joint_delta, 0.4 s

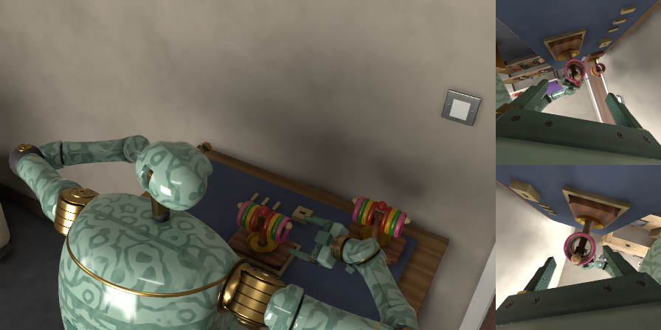R joints 54 74 -55 117 -51 47 62, 449 -180 988, 19 93 -31, -87 1 -50, 89. L joints 77 74 -72 127 -60 39 85, 435 138 1035, 21 -91 -37, 86 -1 50, 108. Torso joints 270. Base. Camera -607 -587 2085, 70 38 -61, 50 -86 3

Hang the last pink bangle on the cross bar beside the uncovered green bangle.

R498618565493597616414519 L500500500500499500501500 B500500500
